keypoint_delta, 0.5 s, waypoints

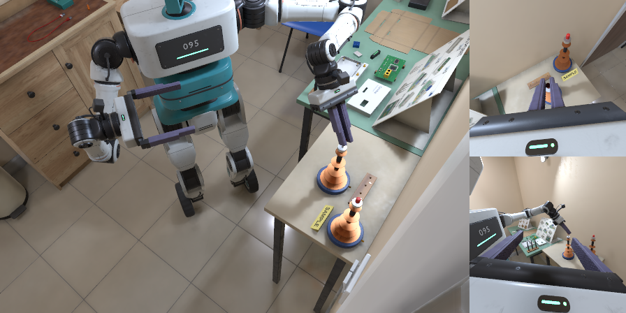R -190 678 640, 94 7 33, 30 24 -92, 128. L 254 835 627, 29 81 -51, -86 0 -50, 12. Base. Camera 1074, -6 82 57, 100 8 0

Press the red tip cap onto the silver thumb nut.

R500500501500500500500499499 L501507500510500506491500495 B500500500
